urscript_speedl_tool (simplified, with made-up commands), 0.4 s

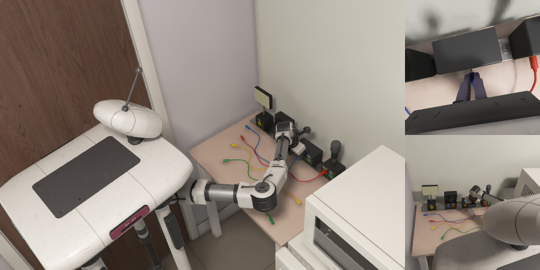R 253 1324 1260, 31 93 19, 57 -1 -82, 10. Base. Camera 1378, -10 67 74, 99 14 0

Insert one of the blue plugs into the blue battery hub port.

speedl(in_tool([0.028, 0.000, 0.010, -0.01, 0.03, -0.01]), a=5)
rq_move(254)
set_base([0.000, 0.000, 0.000])
